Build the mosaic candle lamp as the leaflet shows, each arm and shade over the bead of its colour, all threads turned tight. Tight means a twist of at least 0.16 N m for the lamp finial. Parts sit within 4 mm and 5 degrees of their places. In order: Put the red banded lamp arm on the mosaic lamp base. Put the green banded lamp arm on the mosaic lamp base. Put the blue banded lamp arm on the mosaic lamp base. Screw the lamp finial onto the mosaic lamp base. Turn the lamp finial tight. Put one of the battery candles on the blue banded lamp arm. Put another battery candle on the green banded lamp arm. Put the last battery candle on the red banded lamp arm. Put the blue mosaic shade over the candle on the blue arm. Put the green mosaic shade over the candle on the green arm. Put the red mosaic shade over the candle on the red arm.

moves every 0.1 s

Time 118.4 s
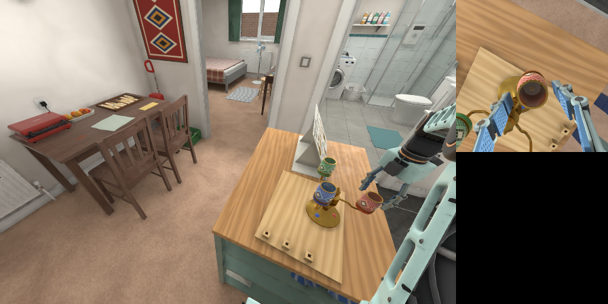C539 R631623340499600501529501404073e573523282

R499463480
R498462463
R496470448
R495481443499500500540
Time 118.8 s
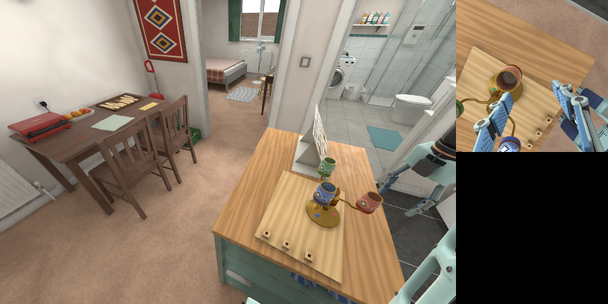C539 R630608322499600501529501404073e567514270

R495487445499500500540
R496490454499500500540
R498497469499500500540
R499504482499500500540
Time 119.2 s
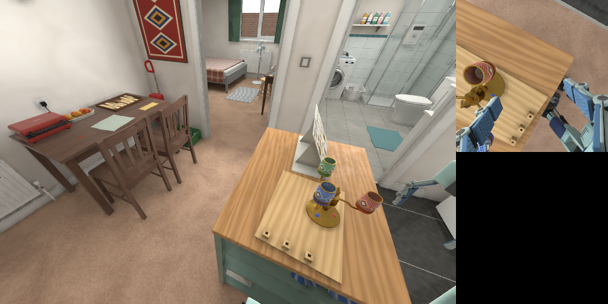C539 R629605305500600501529501404116e560509257

R499505492499500500529
hold
hold
hold
